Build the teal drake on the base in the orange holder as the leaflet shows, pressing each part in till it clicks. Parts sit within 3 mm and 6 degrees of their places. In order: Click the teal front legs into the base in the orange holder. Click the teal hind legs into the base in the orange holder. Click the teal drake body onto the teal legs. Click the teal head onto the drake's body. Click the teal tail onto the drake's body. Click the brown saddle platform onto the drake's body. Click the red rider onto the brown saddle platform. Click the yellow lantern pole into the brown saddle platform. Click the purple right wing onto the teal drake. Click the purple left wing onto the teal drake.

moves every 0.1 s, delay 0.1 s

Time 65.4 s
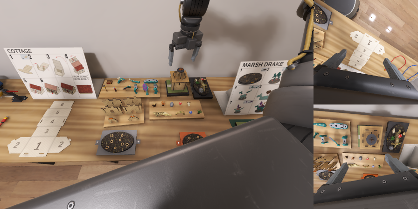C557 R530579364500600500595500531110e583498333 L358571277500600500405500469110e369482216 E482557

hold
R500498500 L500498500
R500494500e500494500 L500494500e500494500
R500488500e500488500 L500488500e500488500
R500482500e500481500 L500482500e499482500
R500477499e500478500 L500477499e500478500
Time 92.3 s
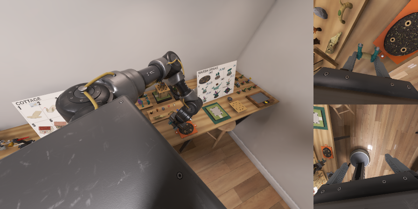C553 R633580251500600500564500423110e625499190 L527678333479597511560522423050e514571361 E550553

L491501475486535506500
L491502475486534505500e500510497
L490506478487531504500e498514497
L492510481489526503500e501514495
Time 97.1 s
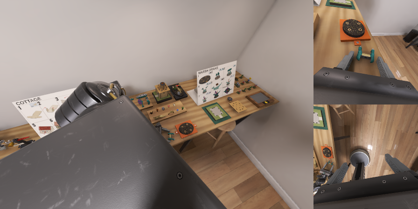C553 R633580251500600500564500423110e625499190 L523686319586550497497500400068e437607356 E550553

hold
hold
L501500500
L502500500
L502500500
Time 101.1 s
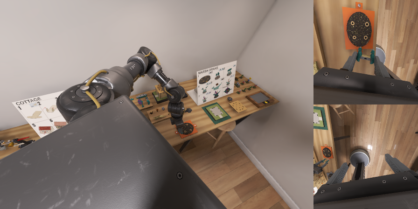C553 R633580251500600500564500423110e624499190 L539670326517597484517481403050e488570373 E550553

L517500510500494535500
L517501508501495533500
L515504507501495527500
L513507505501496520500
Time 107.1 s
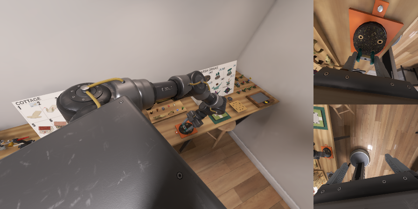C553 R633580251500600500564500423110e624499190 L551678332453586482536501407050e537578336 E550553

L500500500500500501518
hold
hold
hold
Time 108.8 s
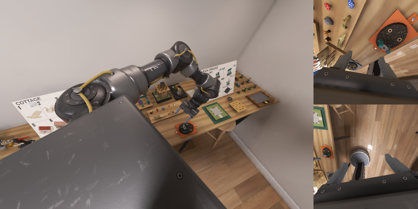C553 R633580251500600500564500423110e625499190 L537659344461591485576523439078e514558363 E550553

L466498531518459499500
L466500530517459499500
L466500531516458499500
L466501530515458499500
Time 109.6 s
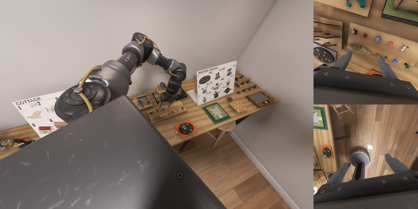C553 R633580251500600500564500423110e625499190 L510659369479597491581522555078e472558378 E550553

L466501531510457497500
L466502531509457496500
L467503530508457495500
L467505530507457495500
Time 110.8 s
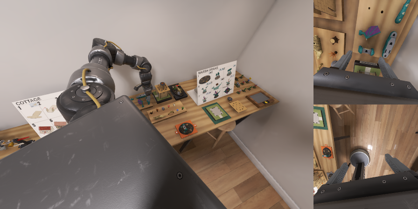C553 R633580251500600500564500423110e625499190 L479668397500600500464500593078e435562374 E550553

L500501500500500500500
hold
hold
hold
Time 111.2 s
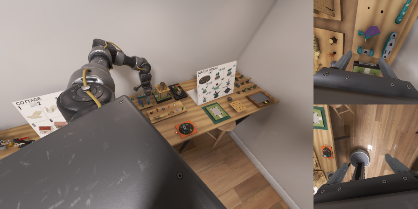C553 R633580251500600500564500423110e625499190 L479668397500600500464500593078e436562375 E550553

L500501500
L500503500
L500508500
L501513500
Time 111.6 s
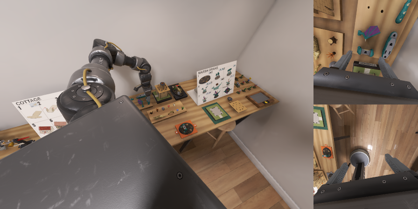C553 R633580251500600500564500423110e625499190 L479670397500600500464500593078e436563375 E550553

L501517500
L501520500
L501518500
L500515500
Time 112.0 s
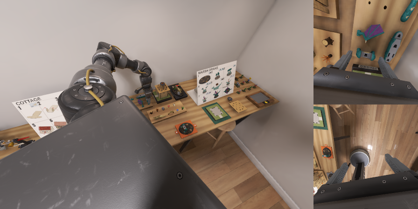C553 R633580251500600500564500423110e624499190 L480677397500600500464500593078e439567375 E550553

L500509499
L500505500e504500501
L500502500
hold
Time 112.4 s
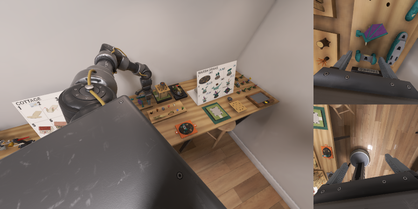C553 R633580251500600500564500423110e625499190 L480680397500600500464500593078e441568375 E550553

hold
hold
L499500500500500500460
L500500500500500500460
L500500500500500500460
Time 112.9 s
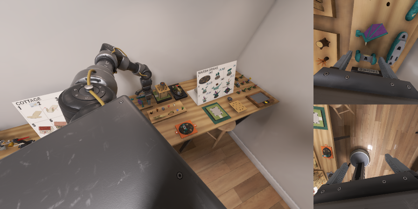C553 R633580251500600500564500423110e625499190 L480680397500600500464500593067e441568375 E550553

L500500499500500500460
L500500500500500500490
L500500500500500500490
L500500500500500500490
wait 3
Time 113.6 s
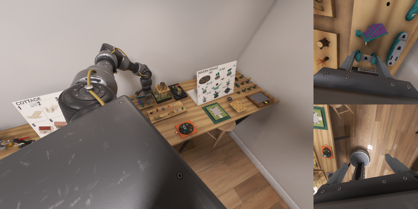C553 R633580251500600500564500423110e625499190 L480680397500600500464500593058e441568375 E550553

hold
L500497500
L500493499
L501484499
L503475497500503500500
L509465494500508500500
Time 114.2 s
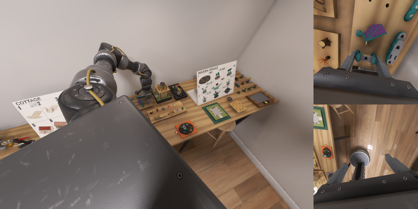C553 R633580251500600500564500423110e625499190 L480676397500600500464500593058e439565375 E550553

L514460489500515500500
L523460482500524500500
L530466477500533501500
L537475472500540501500e521489506
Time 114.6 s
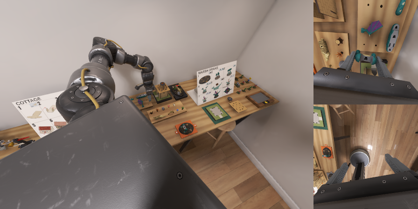C553 R633580251500600500564500423110e625499190 L487661392501600500489500599058e438559376 E550553

L539483471500544500500e528491507
L540490470499546500500e534493507
L540494469499547500500
L541497469500547500500
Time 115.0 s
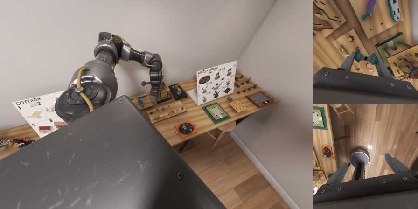C553 R633580251500600500564500423110e624499190 L502654380500600500548500588058e451555378 E550553

L541498469500546500500
L540499469500546500500
L540499469500546500500
L540500469500547500500e548498496
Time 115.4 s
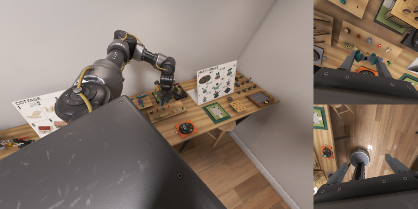C553 R633579251500600500564500423110e624499190 L518653368500600500591500541058e468556379 E550553

L540499469500546499500e547496494
L540499469499546499500e549497491
L540501469500546500500e547498489
L540503469500546500500
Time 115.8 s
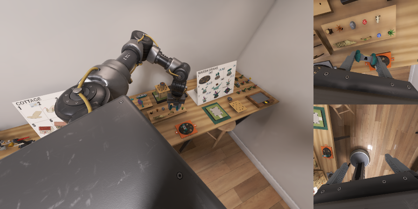C553 R633580251500600500564500423110e625499190 L532654357500600500599500486058e482555377 E550553

L540506470500546499500
L538513470500544499500
L536520472500541500500
L531528476500534500500
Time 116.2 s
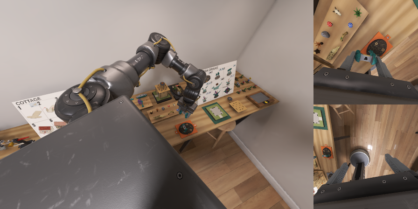C553 R633580251500600500564500423110e624499190 L550657344500600500566499425058e506558368 E550553

L526533481500526499500
L517534487500517499500e523521482
L510530492500509499500e516518486
L504522497500504499500
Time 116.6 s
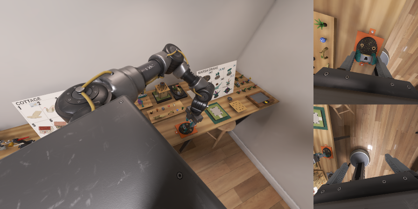C553 R633580251500600500564500423110e624499190 L559670337500600499538500407058e516566360 E550553

L500515499
L500507500
hold
L500501500
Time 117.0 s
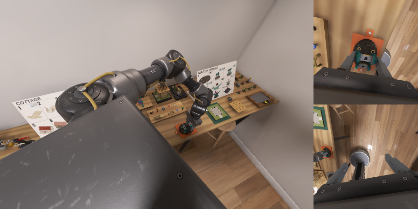C553 R633580251500600500564500423110e625499190 L560676336501600499536499407058e517569359 E550553

L500501500
hold
hold
hold
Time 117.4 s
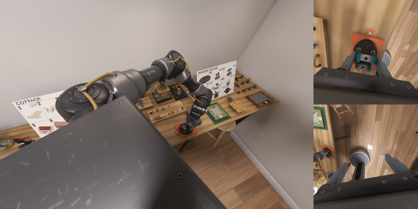C553 R633580251500600500564500423110e624499190 L560676336501600499536499407058e517569359 E550553

L501502500
L501504499501501501500
L501505499
L500504500
L500504501
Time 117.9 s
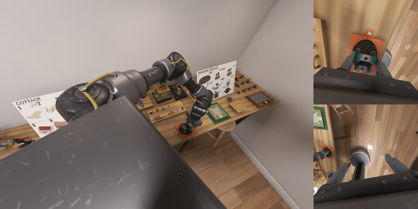C553 R633580251500600500564500423110e624499190 L560678336500600500535500406058e518570358 E550553

L499505500
L500506500
L500507500
L500508500
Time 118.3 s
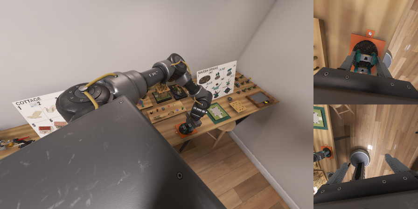C553 R633580251500600500564500423110e625499190 L561680336500600500535500406058e518572357 E550553

L500509500
L500512500
L500515500499500500500
L500516500
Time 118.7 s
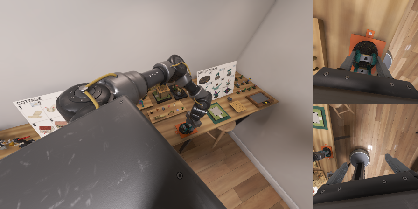C553 R633580251500600500564500423110e626499191 L561681337500600501535501406059e520573358 E550553

L500514500
L500510500
L500505500
L500502500
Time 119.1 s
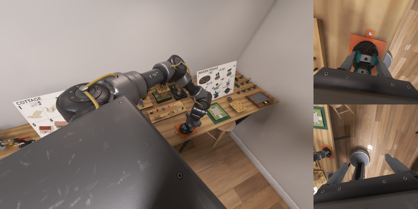C553 R633580251500600500564500423110e625499191 L561681336500600500535500406058e519573358 E550553

L500500499
L500499499
hold
hold
hold
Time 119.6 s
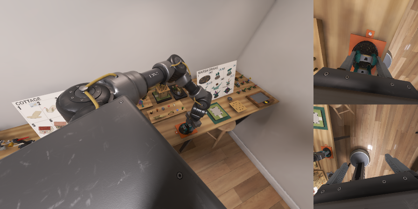C553 R633580251500600500564500423110e624499190 L560681336500600500535500406058e518572357 E550553

L500499500500500500516
hold
hold
hold
hold
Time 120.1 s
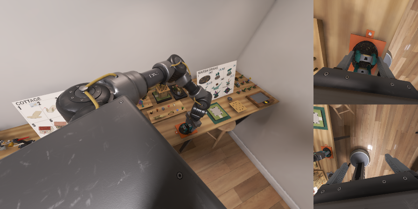C553 R633580251500600500564500423110e624499190 L560681336500600500535500406074e518572357 E550553

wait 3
L499498500
L499494500
L498486501500499500500
L496477502500497500500
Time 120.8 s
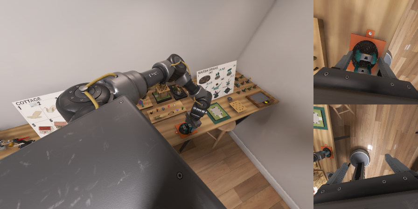C553 R633580251500600500564500423110e624499190 L560679336500600500535500406074e517571358 E550553

L488469505500492500500
L480464509500486500500
L468467515500477500500
L460473520500469500500e459483525
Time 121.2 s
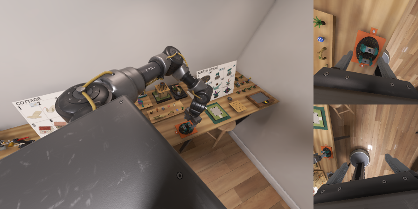C553 R633580251500600500564500423110e624499190 L554666339500600500548500412074e508562366 E550553

L452482524500461500500e451488525
L449489527499457500500e445494523
L448496529499456500500e443499519
L448498531500455501500
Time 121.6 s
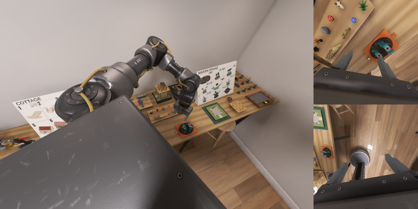C553 R633580251500600500564500423110e625499190 L536660348501600500586499450074e487559375 E550553

L450500532500455501500
L450501533500455501500
L451501534500455500500
L452501535500455500500
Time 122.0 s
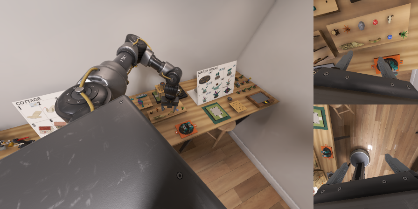C553 R633580251500600500564500423110e624499190 L516660361500600500600500510074e463559379 E550553

L454501537500456500500
L455501538500456500500e453496495
L456500539500456500500e458493494
L457500540500455500500
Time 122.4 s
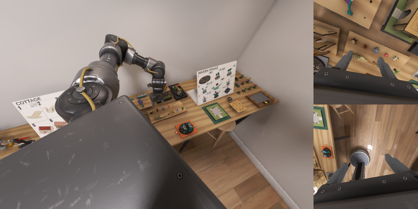C553 R633580251500600500564500423110e625499190 L497660376500600500575500566074e444558377 E550553

L458501542500455501500
L460502543500456500500
L461504543500457500500
L462506543501457500500
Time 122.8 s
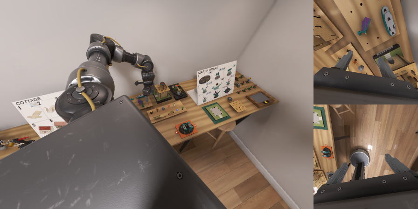C553 R633580251500600500564500423110e625499190 L481661393500600499523501597074e432558374 E550553

L466509541501461501500
L471512536500468501500
L480513528500478500500
L486512520501486500500
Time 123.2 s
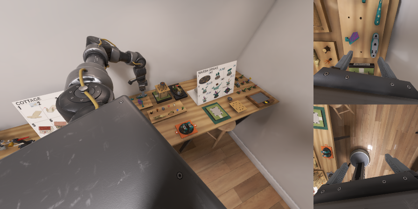C553 R633580251500600500564500423110e625499190 L468664409500600499472501596074e432561374 E550553

L492510511501493500500
L496506505
hold
hold
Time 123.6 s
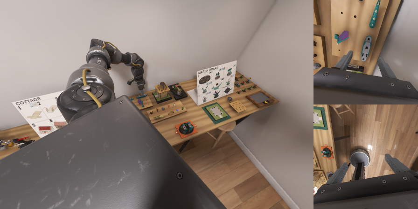C553 R633580251500600500564500423110e625499190 L465668413500600500464500593074e433562374 E550553

L500500500
hold
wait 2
L500502499500500500482
L500505499
